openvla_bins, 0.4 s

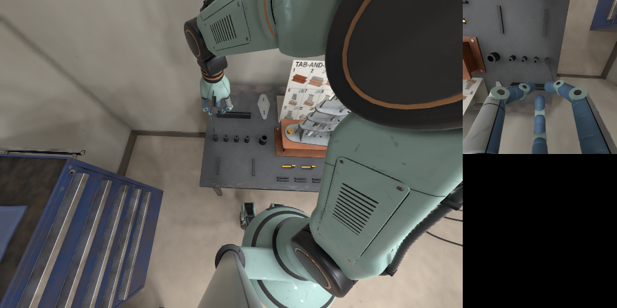R -49 -166 565, 1 34 94, -87 -46 17, 19, tips 0 -17 147, 15 9 146, -15 9 146. Base. Camera 1500, 0 -37 -93

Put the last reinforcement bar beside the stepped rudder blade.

108 128 144 122 123 115 34 128 128 128 128 128 128 128 128 128 128 128 128
